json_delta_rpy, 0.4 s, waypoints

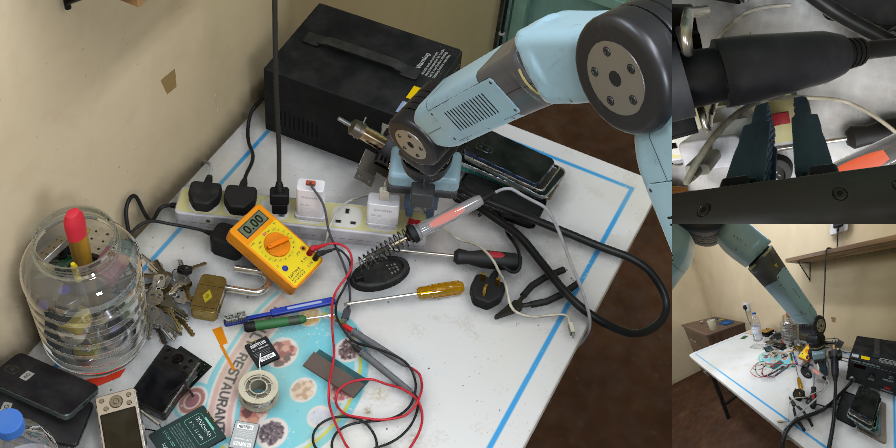R 351 -672 64, -10 -24 -97, -93 38 0, 18. Camera 784 348 1252, -19 -64 -75, -96 26 2

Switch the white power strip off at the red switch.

{"arm": {"position": {"x": -0.5, "y": -4.0, "z": -15.6}, "rotation": {"roll": -0.1, "pitch": 0.0, "yaw": 0.0}}}
